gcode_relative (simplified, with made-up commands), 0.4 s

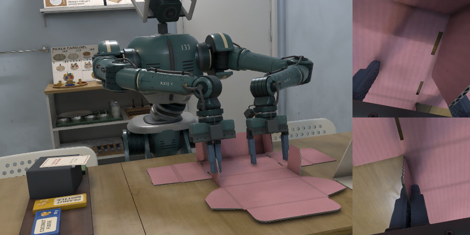R 619 -6 47, 18 0 -98, 2 100 1, 3. L 516 195 16, 18 -1 -98, 3 100 0, 90. Base. Camera 1561 -309 398, -95 21 -21, 23 97 -6

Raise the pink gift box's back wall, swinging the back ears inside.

T1 G91 G1 X-26.0 Y0.5 Z11.9 A-0.1 B-4.3 C-0.1 S3.2
T2 G91 G1 X0.0 Y0.0 Z0.0 A0.0 B0.0 C0.0 S89.7
